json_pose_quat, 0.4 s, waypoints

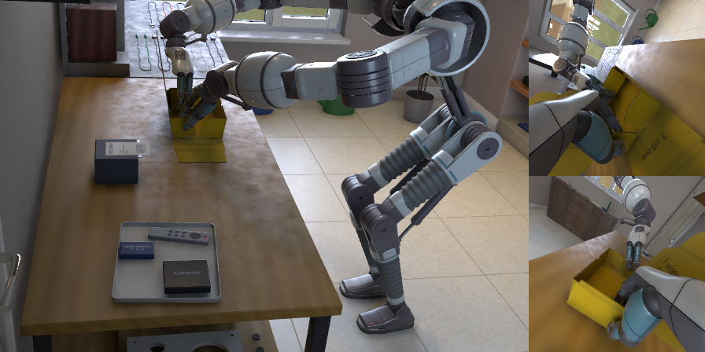R 764 -178 802, 0 11 -99, 2 99 11, 31, tips 21 33 152, 30 84 154, 6 84 154. L 777 37 818, 48 -12 -87, 9 99 -9, 10, tips 21 -43 153, 30 -74 154, 6 -73 154. Base. Camera 1028 1817 1633, -24 -85 -48, -97 22 9
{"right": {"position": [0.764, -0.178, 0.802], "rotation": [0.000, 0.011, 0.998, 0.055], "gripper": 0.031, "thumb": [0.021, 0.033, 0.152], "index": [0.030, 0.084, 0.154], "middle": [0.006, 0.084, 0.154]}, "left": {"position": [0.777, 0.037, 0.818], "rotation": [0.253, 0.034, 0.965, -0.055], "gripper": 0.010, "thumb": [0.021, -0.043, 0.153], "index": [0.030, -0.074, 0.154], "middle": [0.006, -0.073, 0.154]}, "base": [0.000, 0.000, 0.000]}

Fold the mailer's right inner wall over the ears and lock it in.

{"right": {"position": [0.764, -0.179, 0.799], "rotation": [-0.001, 0.011, 0.998, 0.054], "gripper": 0.016, "thumb": [0.023, 0.046, 0.149], "index": [0.030, 0.074, 0.152], "middle": [0.007, 0.079, 0.152]}, "left": {"position": [0.777, 0.037, 0.819], "rotation": [0.254, 0.035, 0.965, -0.055], "gripper": 0.000, "thumb": [0.021, -0.048, 0.153], "index": [0.030, -0.067, 0.155], "middle": [0.006, -0.066, 0.154]}}
